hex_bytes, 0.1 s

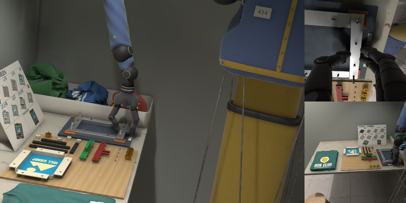R -21 762 2092, 2 100 0, 100 -2 -8, 24, tips 0 -24 176, 15 23 178, -15 23 178. Camera 803, 4 28 96, 99 -15 0

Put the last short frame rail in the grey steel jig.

7FE7FE80F800800800F19800800800800800800800800800
